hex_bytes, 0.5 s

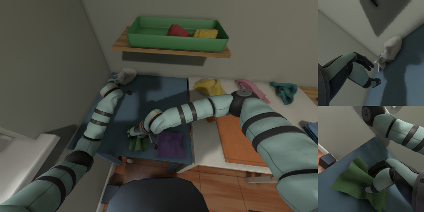R -99 524 185, 0 100 0, -99 0 13, 40, tips 13 16 105, 18 66 106, 3 71 105. L -260 456 464, -22 90 37, 36 43 -83, 35, tips 12 -16 104, 18 -63 106, 3 -63 105. Base. Head -3 41. Camera 1278, 1 81 59, 100 -1 0

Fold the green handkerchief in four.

7F78007D280080080097F8008008008007EA8018007E480180080080080080080091E800800800800800800800800800800800800800800
